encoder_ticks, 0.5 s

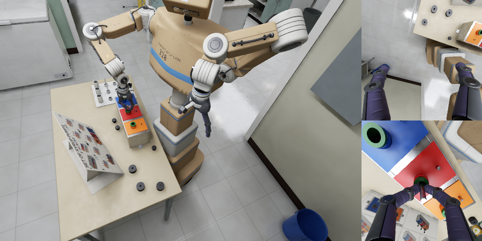R joints 82 21 -113 109 -65 -15 59, 294 -159 182, -1 5 -100, -46 89 5, 5, tips 0 -10 145, 0 11 146. L joints -8 146 26 126 -54 47 -110, 287 333 517, 0 0 -100, 0 -100 0, 126, tips 0 75 146, 0 -74 147. Torso joints 664. Base. Camera 688 586 1093, -49 -39 -78, -71 70 10
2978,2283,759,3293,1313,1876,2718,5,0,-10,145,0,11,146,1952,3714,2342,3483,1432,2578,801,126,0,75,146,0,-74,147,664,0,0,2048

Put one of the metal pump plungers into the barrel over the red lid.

2978,2283,759,3293,1313,1875,2719,24,0,-20,146,0,20,146,1952,3714,2343,3484,1432,2578,801,126,0,75,146,0,-74,147,664,0,0,2048
